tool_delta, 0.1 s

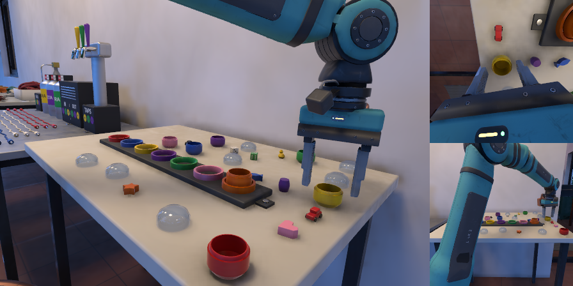R 191 153 394, 0 100 0, -86 0 52, 62. Camera 191, 1 23 97, 100 -4 0

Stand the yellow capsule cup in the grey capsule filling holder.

R500500512500500500500
